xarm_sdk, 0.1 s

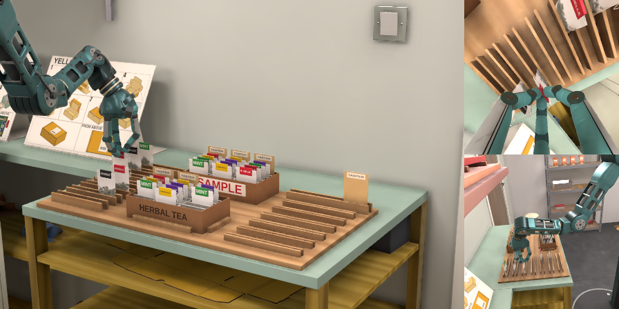R 550 79 93, 0 0 -100, -50 86 0, 2, tips 0 -8 152, 11 6 152, -7 4 152. Base. Camera -853 -1279 614, 78 56 -27, 58 -82 -1
arm.set_servo_cartesian([549.7, 78.7, 93.0, -179.9, -0.1, -149.7])
arm.set_gripper_position(12)
arm.move_thumb(0.0, -7.9, 152.1)
arm.move_index(10.6, 6.1, 152.3)
arm.move_middle(-6.9, 4.0, 152.3)
base.move(0.0, 0.0, 0.0)

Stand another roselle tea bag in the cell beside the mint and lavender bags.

arm.set_servo_cartesian([549.8, 78.7, 101.9, -179.9, -0.1, -149.7])
arm.set_gripper_position(0)
arm.move_thumb(0.0, -0.3, 148.0)
arm.move_index(-2.3, -1.2, 145.6)
arm.move_middle(5.8, -3.3, 145.6)
